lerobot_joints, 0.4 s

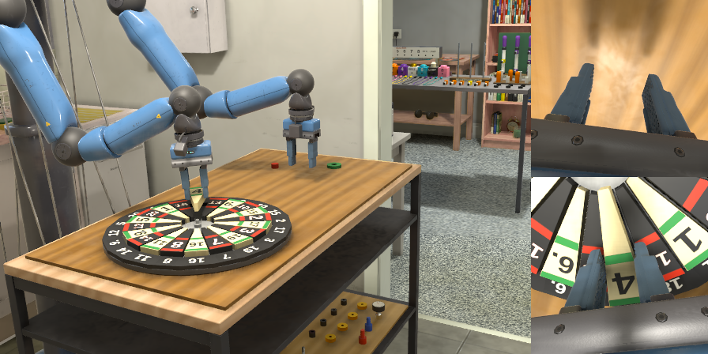R joints -19 16 101 0 -114 -105, 501 -68 82, 4 1 -100, -83 -56 -4, 33. L joints 10 29 79 0 -108 -100, 590 308 70, 0 -1 -100, 100 1 0, 53. Torso joints 750. Base. Camera 1438 -1265 569, -50 81 -29, 86 51 -5
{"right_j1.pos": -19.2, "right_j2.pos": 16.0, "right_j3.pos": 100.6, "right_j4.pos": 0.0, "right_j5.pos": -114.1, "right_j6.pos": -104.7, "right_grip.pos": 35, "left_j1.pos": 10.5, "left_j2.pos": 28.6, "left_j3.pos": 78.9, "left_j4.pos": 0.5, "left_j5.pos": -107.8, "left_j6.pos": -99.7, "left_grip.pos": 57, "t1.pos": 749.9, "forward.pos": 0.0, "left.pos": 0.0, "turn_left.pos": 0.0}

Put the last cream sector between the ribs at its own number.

{"right_j1.pos": -20.1, "right_j2.pos": 16.5, "right_j3.pos": 98.7, "right_j4.pos": 0.1, "right_j5.pos": -113.9, "right_j6.pos": -105.3, "right_grip.pos": 26, "left_j1.pos": 20.0, "left_j2.pos": 34.3, "left_j3.pos": 69.4, "left_j4.pos": 0.1, "left_j5.pos": -103.7, "left_j6.pos": -108.9, "left_grip.pos": 57, "t1.pos": 750.0, "forward.pos": 0.0, "left.pos": -0.1, "turn_left.pos": 0.0}
